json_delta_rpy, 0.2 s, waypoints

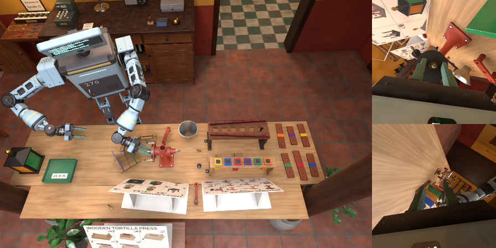R 334 -220 121, 18 89 -41, -62 43 65, 44. L 650 189 168, 52 71 -48, -83 28 -48, 37. Base. Camera 1290 315 1454, -50 12 -86, 31 95 -5

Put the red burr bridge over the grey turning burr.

{"right": {"position": {"x": 0.0, "y": 0.0, "z": -0.1}}, "left": {"position": {"x": -4.3, "y": -7.4, "z": 5.0}}, "base": {"forward": 0.0, "left": -0.1, "turn_left": 0.0}}
